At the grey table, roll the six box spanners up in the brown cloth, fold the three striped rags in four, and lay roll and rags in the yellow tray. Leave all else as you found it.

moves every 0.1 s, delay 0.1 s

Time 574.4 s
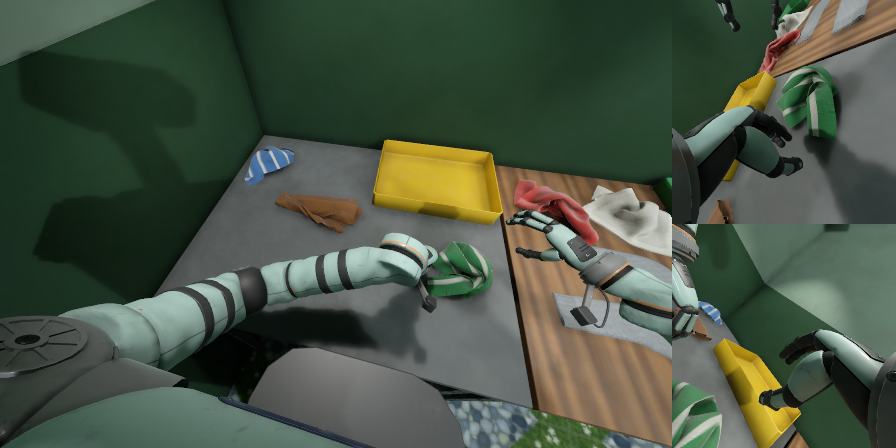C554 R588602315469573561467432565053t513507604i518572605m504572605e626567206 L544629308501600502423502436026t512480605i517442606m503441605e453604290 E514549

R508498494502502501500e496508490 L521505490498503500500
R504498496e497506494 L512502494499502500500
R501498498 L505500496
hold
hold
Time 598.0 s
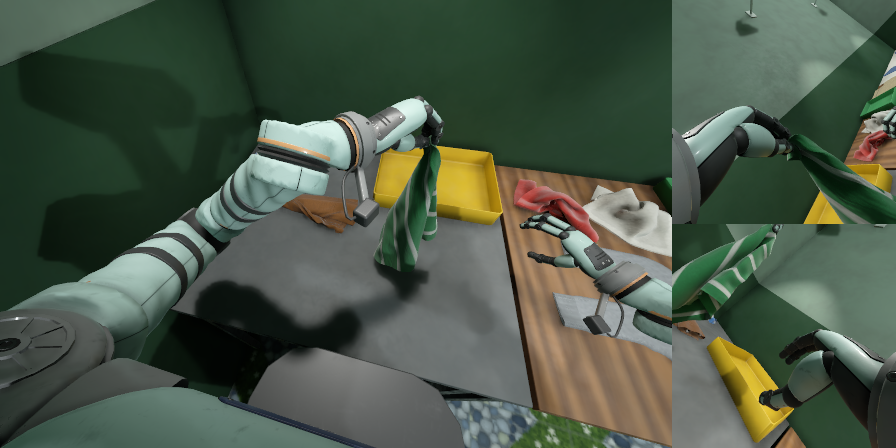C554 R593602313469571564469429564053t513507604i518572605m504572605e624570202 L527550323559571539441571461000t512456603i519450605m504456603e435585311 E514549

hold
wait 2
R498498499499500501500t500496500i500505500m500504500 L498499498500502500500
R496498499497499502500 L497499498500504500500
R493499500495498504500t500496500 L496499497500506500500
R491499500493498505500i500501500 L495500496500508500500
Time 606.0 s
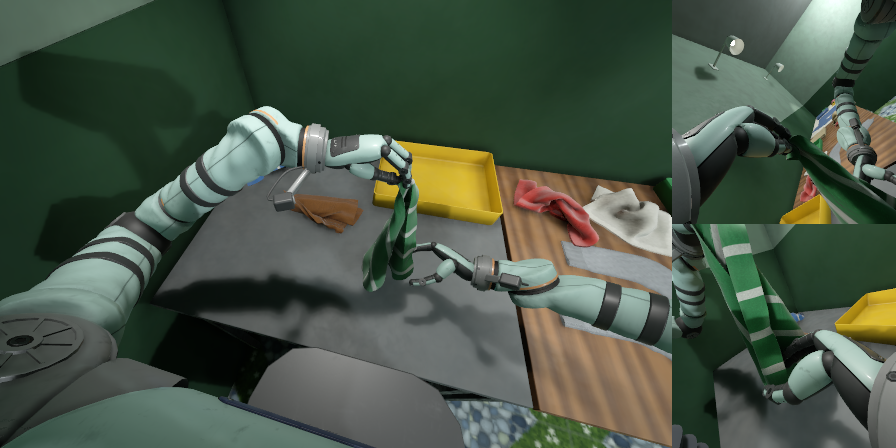C554 R531608301409534476474500597035t513515604i518563605m504564605e623564242 L519560314570571493430571506000t511456603i519451605m504456603e410581306 E514549

Rt500504500i500495500m500495500
Ri500495500
Rt500503500i500495500m500495500
Rt500504500i500495500m500495500
Ri500495500
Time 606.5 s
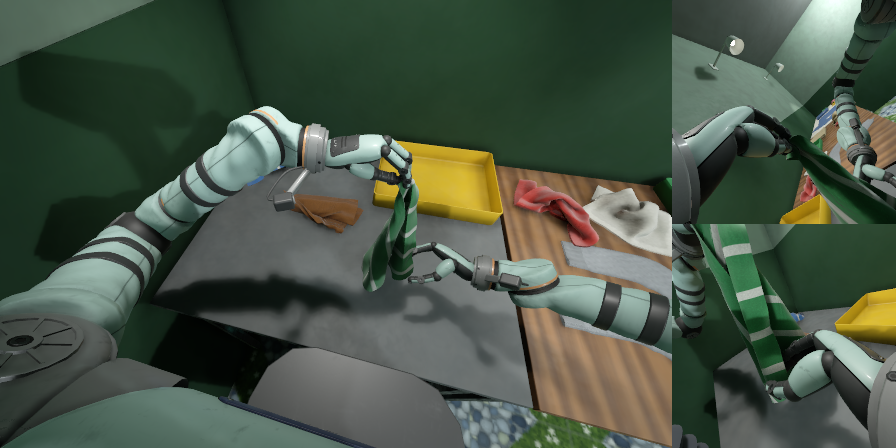C554 R531608301409534476474500597022t513521604i518554605m504556605e623564242 L519560314570571493430571506000t511456603i519451605m504456603e410581306 E514549

Rt500504500i500494500m500495500
Rt500504500i500494500m499495500
Rt499504500i500494500m499495500
Rt499504500i500494500m500495500
Rt500504500i500495500m500495500
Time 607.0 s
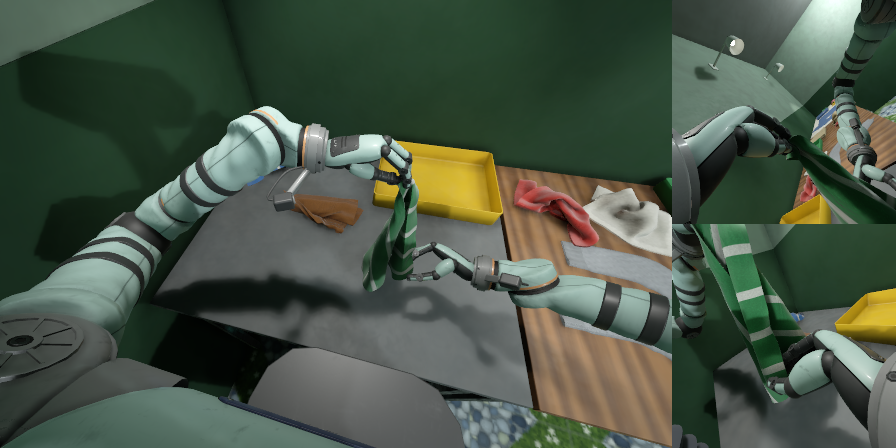C554 R531608301409534476474500597008t513527604i518546606m503549605e623564242 L519560314570571494430571506000t511456603i519451605m504456603e410581306 E514549

Rt500505500i500496499m500495500
Rt500505500i500494498m500495500
Rt500505500m500495500
Rt500503500i500498500m500495500
Rt501510497i499493497m500497498
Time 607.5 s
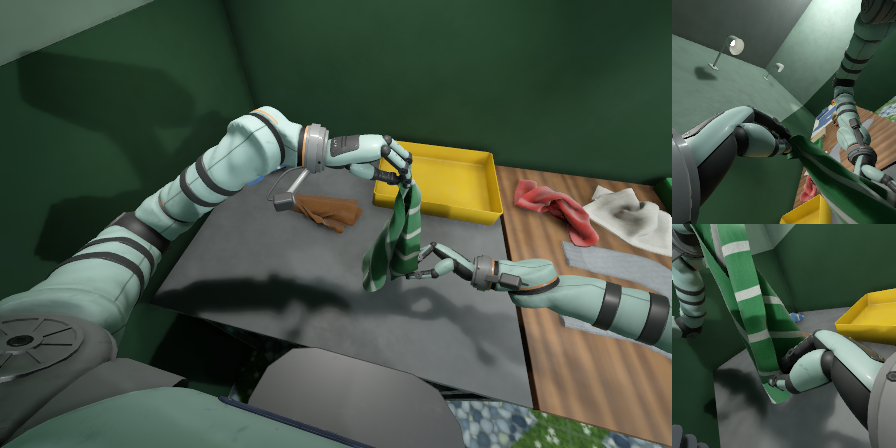C554 R531608301409534476474500597000t512529605i518541605m503542606e623564242 L519560314570571494430571506000t511456603i519451605m504456603e410581306 E514549

Rt503523491i497485493m501493496
Rt505534482i496477487m501490493
Rt506536480i495476486m501489493
hold
hold
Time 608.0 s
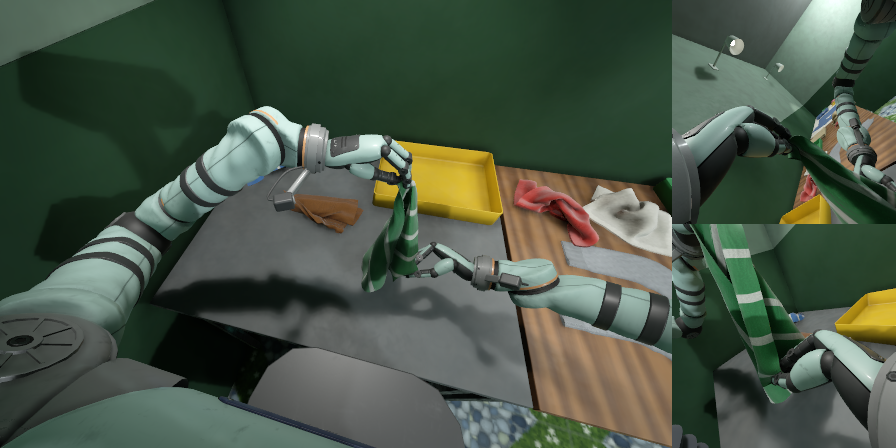C554 R531608301409534476474500597000t510533604i518539604m504541605e623564242 L519560314570571494430571506000t511456603i519451605m504456603e410581306 E514549

Rt507533481
hold
hold
hold
hold
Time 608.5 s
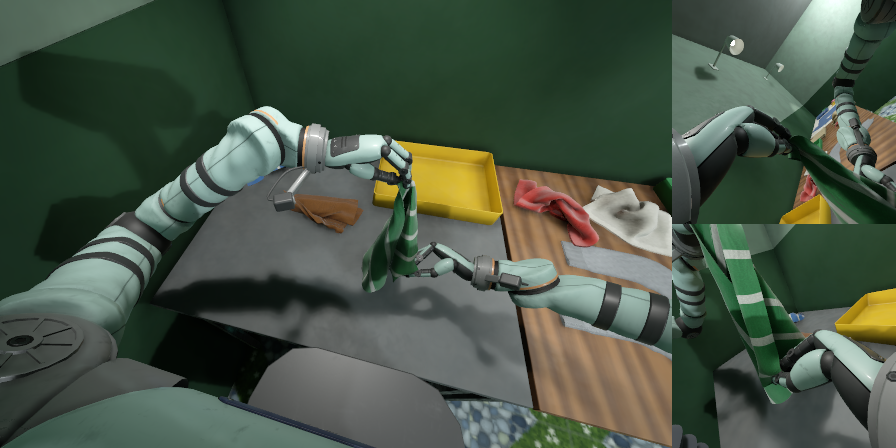C554 R531608301409534476474500597000t510533604i518538604m504541605e623564242 L519560314570571493430571506000t511456603i519451605m504456603e410581306 E514549

hold
hold
hold
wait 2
R503497499502500499500 L500499499
R508495500503501497500 L501499500500500501500
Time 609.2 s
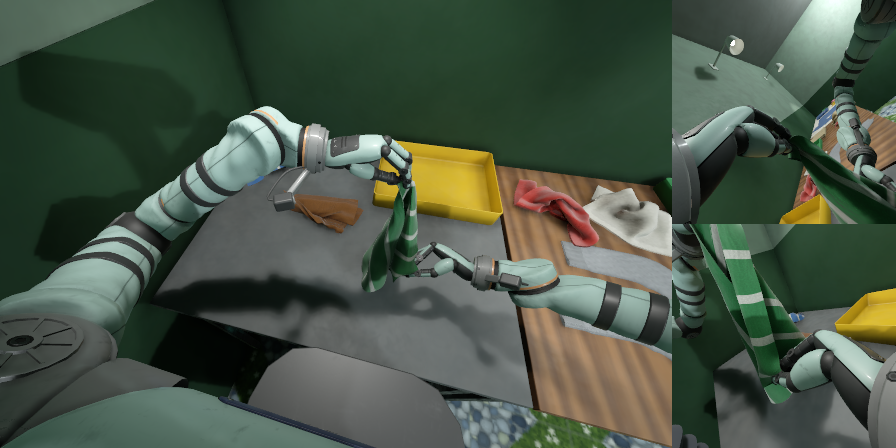C554 R531608301409534476474499597000t510533604i518538604m504541605e623564242 L519560314570571493430571506000t511456603i519451605m504456603e410581306 E514549

R514492501505501494500 L503499501500499501500
R520490502508501492500 L505500501500499501500e507501503
R524489502510501491500 L506500502501499502500e508500504
R526487503510501490500 L506500503501498503500
R526486503510501489500 L506500502500498502500
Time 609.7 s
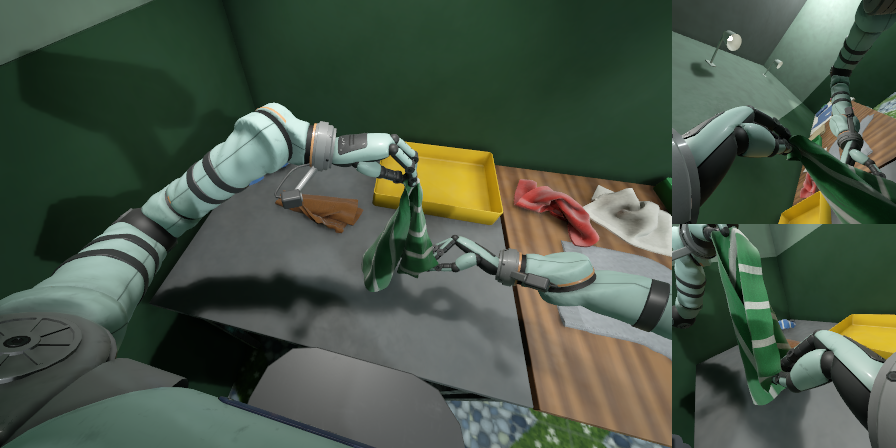C554 R542604302415549483475490596000t510534604i518538604m504541605e626556238 L521560315568573495427568505000t511456603i519451605m504456603e412581307 E514549

R526486502510501489500 L507500502500498502500
R525484501510502490500 L507500503500498502500
R524483501510502491500 L508500503500498502500
R524482501509502491500 L508499503501498503500
R524482500509503491500 L508499503501498503500
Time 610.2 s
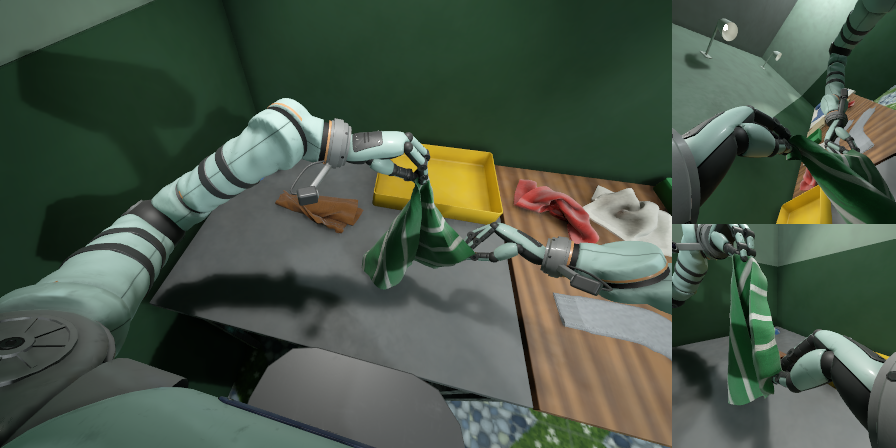C554 R558596304427569499475475594000t510534604i518538604m504541605e629541227 L526561317565576498424565502000t511456603i519450605m504456603e417578311 E514549

R523482501509503491500 L509500503500498502500
R523482502509503491500 L509500504500498502500
R523482503509504491500 L509500506500498503500
R522482505509504491500 L510501507500498503500
R520482508509504492500 L510501509500498502500
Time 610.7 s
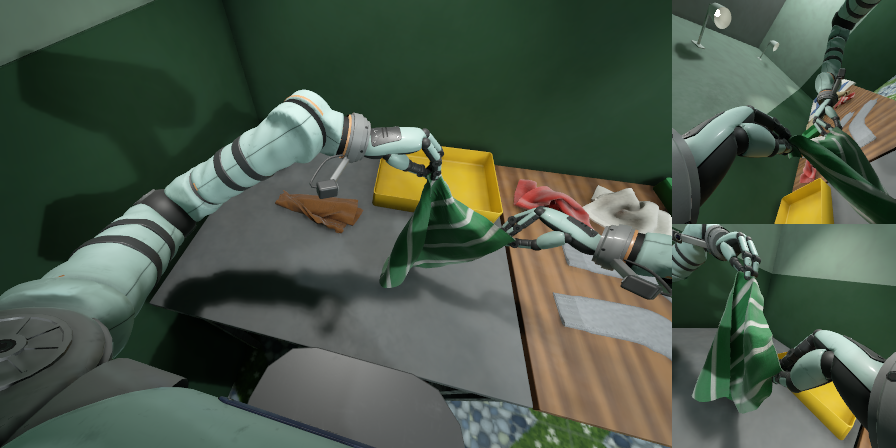C554 R571588306439578514476465590000t510534604i518538604m504541605e629534219 L531562320561579500421561499000t511456603i519450605m504456603e422576314 E514549

R520482510508504492500 L510502511500498502500
R520482511508504492500 L511501512500498503500
R519481511508505492500 L511501512500497503500
R518480512508506491500 L511501511500497503500
R516480512508506491500 L510500512501498503500
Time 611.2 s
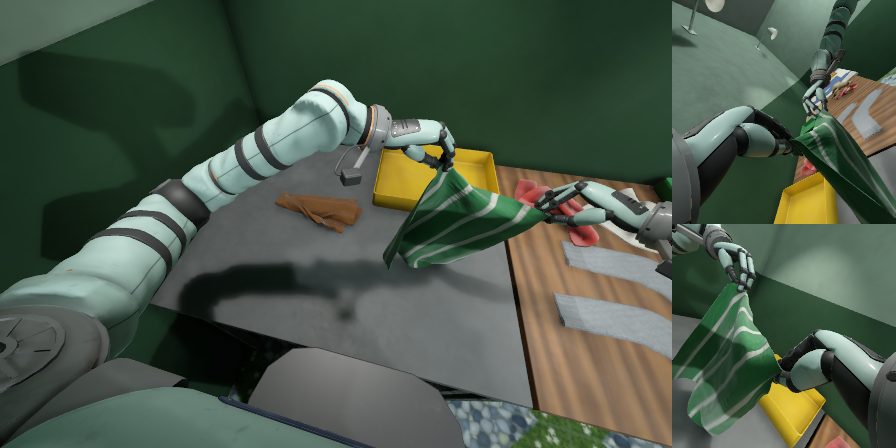C554 R584577314456584533477454586000t510535604i518538604m504541605e628527214 L539564328556583502417556495000t511456603i519450605m504456603e430572317 E514549

R514479512508506491500 L509499513501498503500
R513479513507507491500 L508499512500498503500
R510480511506507493500 L507498511500498503500
R508483509505506494500 L505498509500498502500
R506486507504505495500 L504498506500499502500
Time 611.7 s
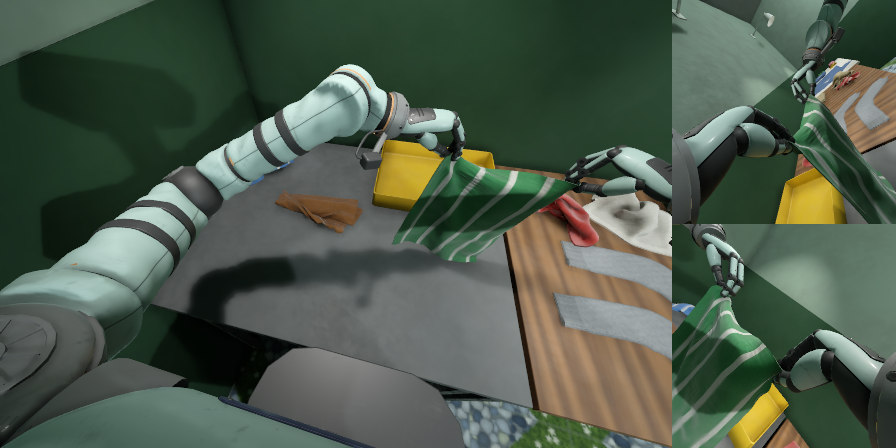C554 R591568321472584546480448583000t510535604i518538604m504541605e627522214 L543564334551586504414551493000t511456603i519450605m504456603e435569319 E514549

R504489505503503496500 L503498504
R502493502502502497500 L501499502
R500496500 L499498500500499500500
hold
hold
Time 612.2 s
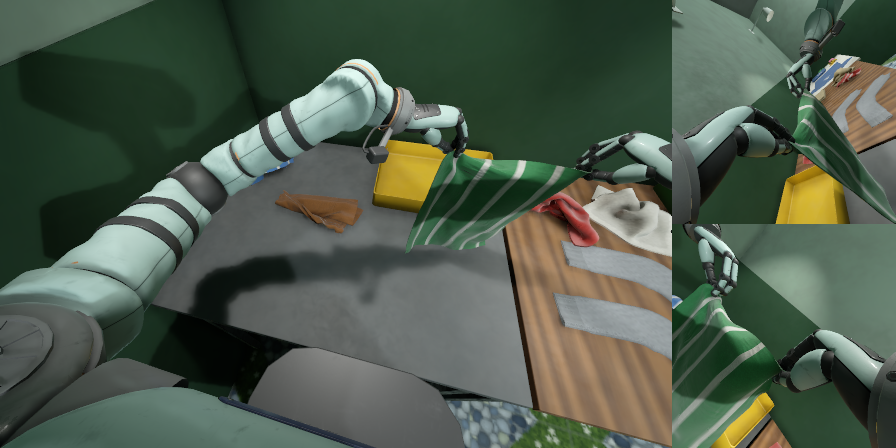C554 R594565323478583551481445581000t510535604i518538604m504541605e625517215 L545564336550587504414550492000t512456603i519450605m504456603e437567320 E514549

hold
hold
hold
R497497499
hold
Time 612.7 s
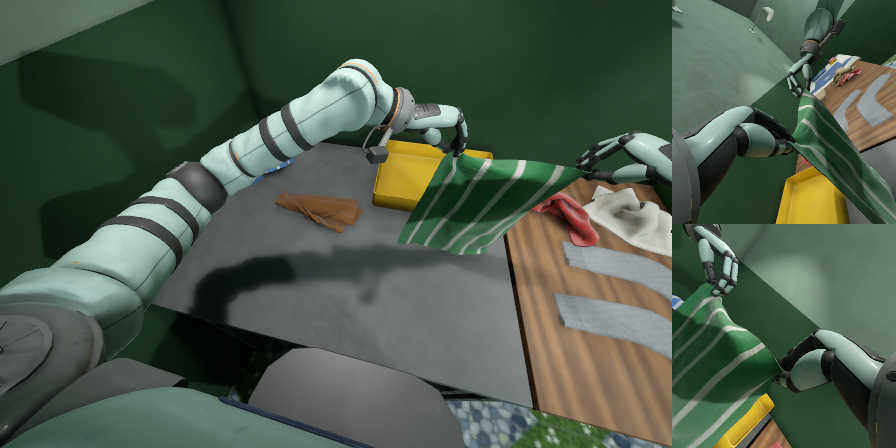C554 R594565323478583551481445581000t510535604i518538604m504541605e625517215 L545564336550587504414550492000t512456603i519450605m504456603e437567320 E514549

hold
hold
hold
hold
hold
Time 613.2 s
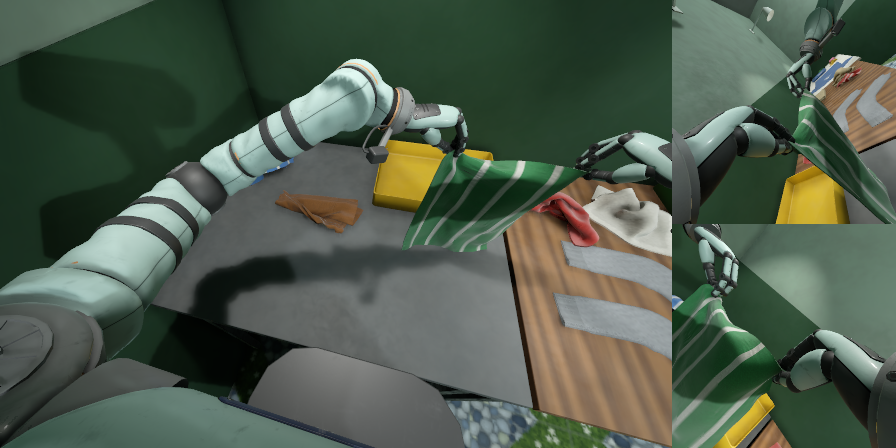C554 R593564323478583551481445581000t510535604i518538604m504541605e625517215 L545564336550587504414550492000t512456603i519450605m504456603e437567320 E514549

hold
hold
hold
hold
hold
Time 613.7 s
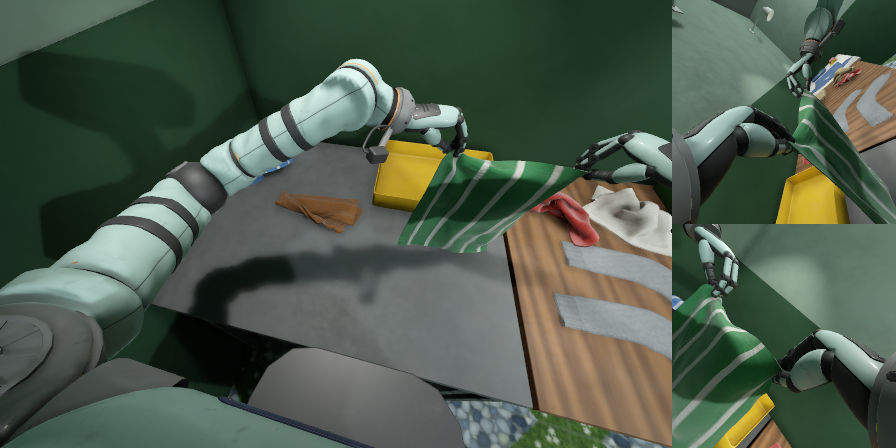C554 R593564323478583551481445581000t510535604i518538604m504541605e625517215 L545564336550587504414550492000t512456603i519450605m504456603e437567320 E514549

hold
hold
hold
hold
hold
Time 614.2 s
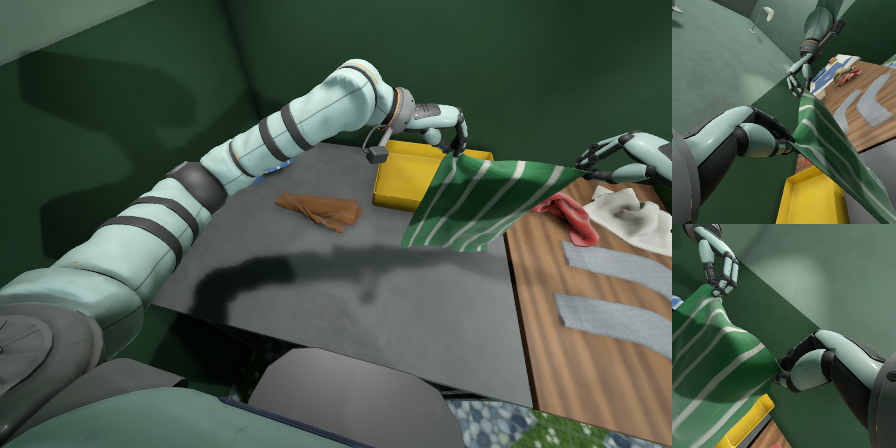C554 R593564323478583551481445581000t510535604i518538604m504541605e625517215 L545564336550587504414550492000t512456603i519450605m504456603e437567320 E514549

hold
hold
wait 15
Re501502502
Re501503502
hold
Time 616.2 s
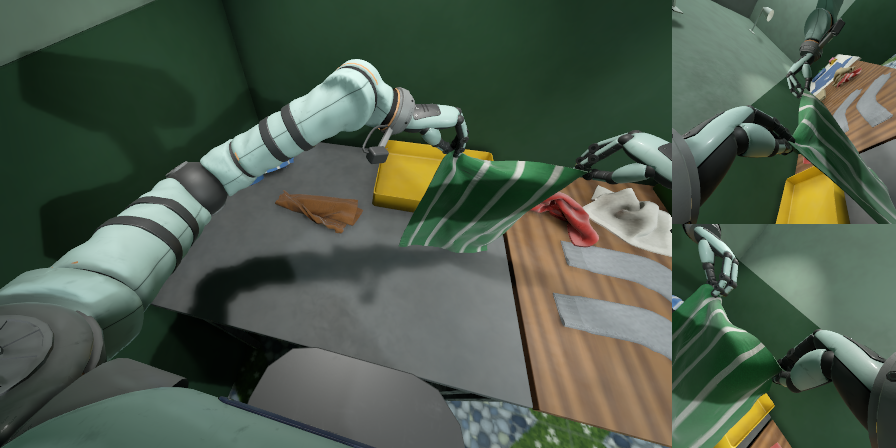C554 R593564323478583551481445581000t510535604i518538604m504541605e626517215 L545564336550587504414550492000t512456603i519450605m504456603e437567320 E514549

Re501504501
Re502505501
Re502506500
Re502508500
Re503510499
Re504513499
Re505516498
Re506520496
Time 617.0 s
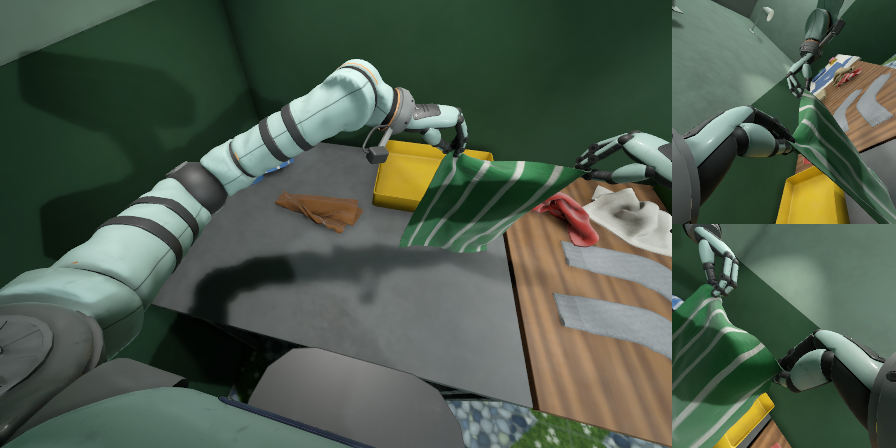C554 R593564323478583551481445581000t510535603i518538604m504542605e626517215 L545564336550587504414550492000t512456603i519450605m504456603e437567320 E514549

hold
hold
hold
hold
R498498499
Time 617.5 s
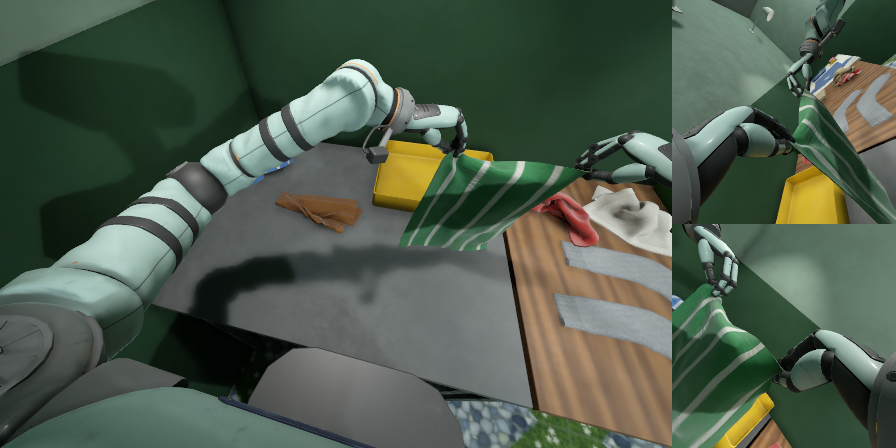C554 R593564323478583551481445582000t510535603i518538604m504542605e627522214 L545565336550587504414550492000t512456603i519450605m504456603e437567320 E514549

hold
L499499500
hold
hold
hold
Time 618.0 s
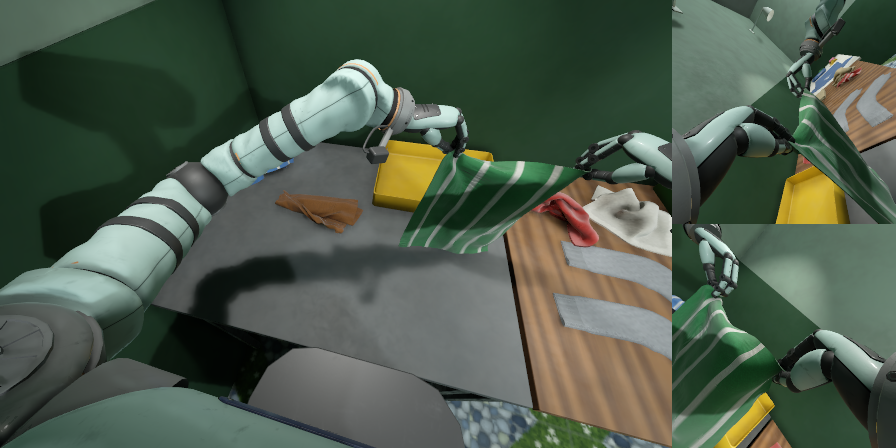C554 R593564323478583551481445581000t510535603i518538604m504542605e627522214 L545565336550587504414550492000t512456603i519450605m504456603e437567320 E514549

hold
hold
hold
hold
hold
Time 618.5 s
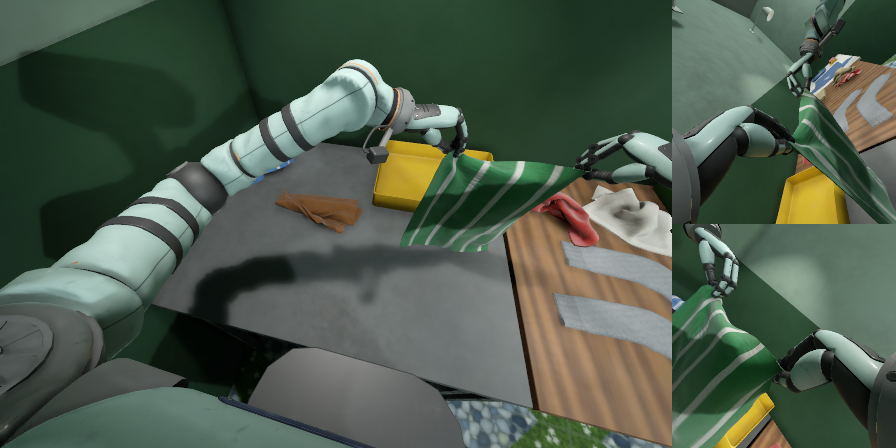C554 R593564323478583551481445581000t510535603i518538604m504542605e627522214 L545565336550587504414550492000t512456603i519450605m504456603e437567320 E514549

hold
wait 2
R499498502 L499499502
R500498506 L500500505
R502499511499500499500 L501501511500499501500
R503498515498500499500 L502502515
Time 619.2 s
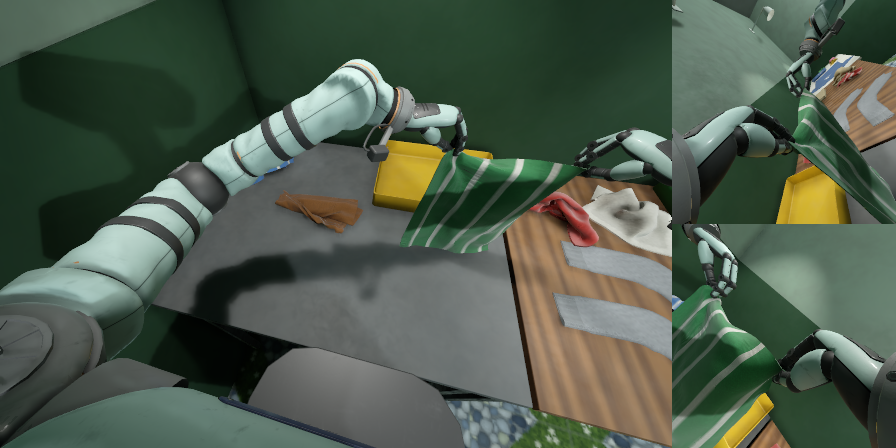C554 R594564325479583551481445581000t510535603i518538604m504542605e627522215 L545565338550587504414550492000t512456603i519450605m504456603e438567320 E514549

R505497518498500499500 L503504518500499501500
R506497520498500499500 L503504520500499501500
R505497519 L502504520500499501500
R504499517499500500500 L502505517500498501500
R503502512 L501506512
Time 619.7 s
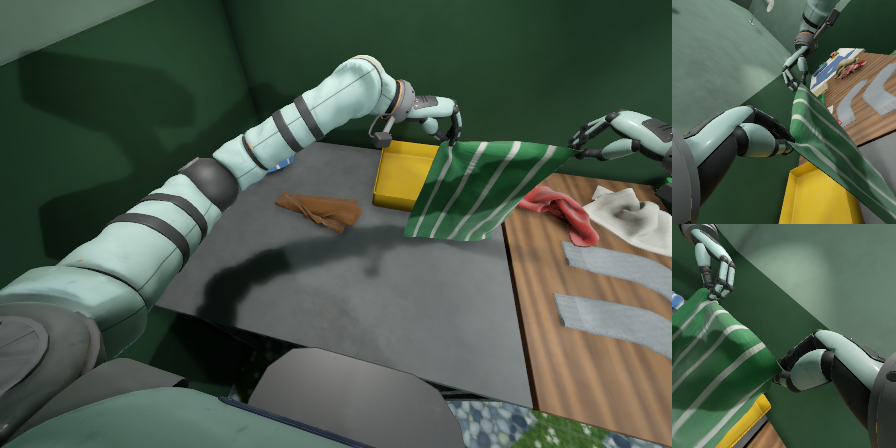C554 R597564336479585548480449583000t510535603i518538604m504542605e627524224 L547568349547588504413548490000t512456603i519450605m504456603e442566320 E514549

R501504506499500499500 L499508507501499501500
R499507499 L498510500
R497510494500501500500 L497511494
R496511490 L496510490
R496510488 L495510488
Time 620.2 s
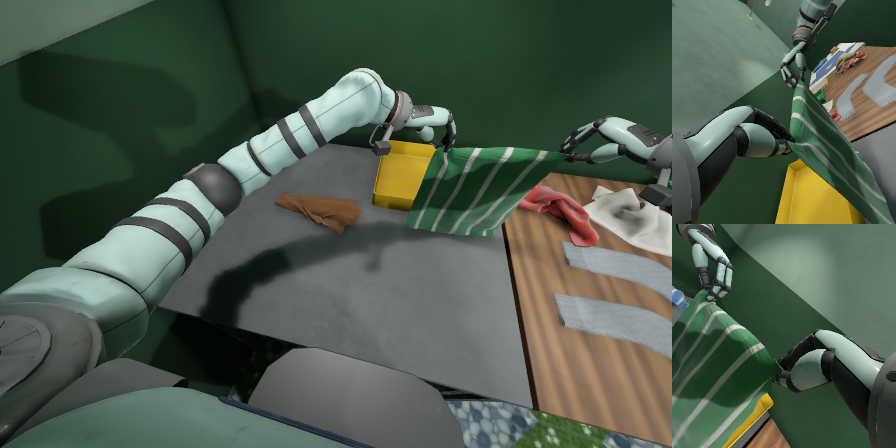C554 R598569337480586547480450584000t510535603i518538604m504542605e627526228 L547574350546588506412547489000t512456603i519450605m504456603e443568319 E514549

R496511487 L495511487
R495511486 L495512486
R493511485e502505493 L495511485e497507498
R493511485e503513490 L495511484e495514494
R494512484499500500500e503515491 L495511484
